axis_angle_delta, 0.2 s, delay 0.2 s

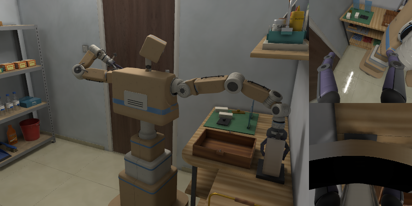R -1 -806 893, -15 -2 -99, -18 98 0, 70, tips 0 -44 146, 0 43 147. L 166 365 1157, 36 -72 -60, -86 -50 7, 126, tips 0 75 146, 0 -74 147. Base. Camera -1228 -963 1554, 76 56 -33, 59 -81 -1

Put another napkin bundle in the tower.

right position: 0.0 0.0 1.0; gripper: 7.0; thumb: 0.0 0.0 0.0; index: 0.0 0.0 0.0
left position: 0.0 0.0 0.0
base: 0.0 0.0 0.0
